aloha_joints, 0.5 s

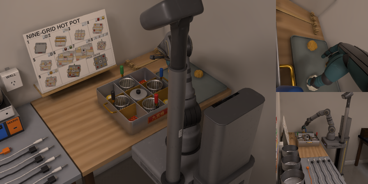R joints 15 14 -14 114 -40 26 56, 436 -253 115, -10 -6 -99, 61 -80 -1, 42, tips 12 2 104, 13 76 105, 5 36 62. Torso joints 519. Base. Camera -646 690 1109, 65 -44 -62, -58 -81 -3
[0.253, 0.241, -0.242, 1.993, -0.702, 0.462, 0.973, 0.52, 0.012, 0.002, 0.104, 0.013, 0.076, 0.105, 0.005, 0.036, 0.062, 0.519, 0.000, 0.000, 0.000]

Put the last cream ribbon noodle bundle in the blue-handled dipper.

[0.412, 0.248, -0.305, 2.131, -0.716, 0.170, 0.719, 0.52, 0.012, 0.002, 0.104, 0.013, 0.077, 0.105, 0.005, 0.036, 0.062, 0.519, 0.000, 0.000, 0.000]
